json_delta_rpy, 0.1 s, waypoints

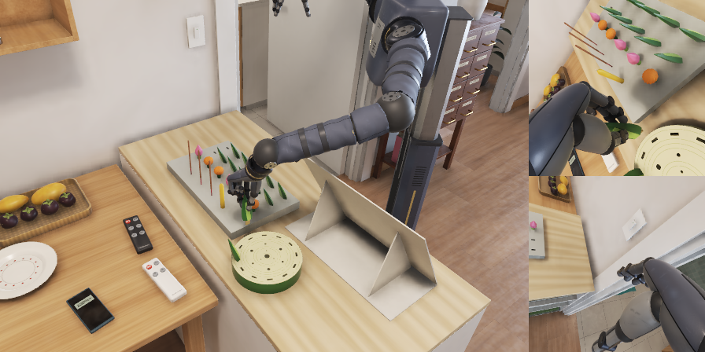R 402 -180 455, 0 0 -100, 100 0 0, 96, tips 15 -12 123, 21 106 124, 4 106 125, -13 107 122, -28 104 102. L 505 541 146, 6 22 -97, -57 81 15, 6, tips 15 -36 125, 24 -56 126, 6 -57 125, -10 -41 61, -21 -40 55. Base. Camera 412 1485 959, 4 -80 -60, -100 -6 2

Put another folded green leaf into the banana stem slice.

{"right": {"position": {"x": -0.2, "y": -0.2, "z": 0.1}}, "left": {"position": {"x": -6.3, "y": 15.4, "z": -28.2}, "rotation": {"roll": 0.4, "pitch": 0.0, "yaw": -1.8}, "grip": 0.00, "thumb": {"thumb_x": -0.2, "thumb_y": -4.5, "thumb_z": -1.6}, "index": {"index_x": -0.1, "index_y": 2.0, "index_z": -0.6}, "middle": {"middle_x": -0.2, "middle_y": 1.8, "middle_z": 0.4}, "ring": {"ring_x": -0.1, "ring_y": -0.2, "ring_z": -0.1}, "little": {"little_x": 0.3, "little_y": 0.0, "little_z": -0.1}}}
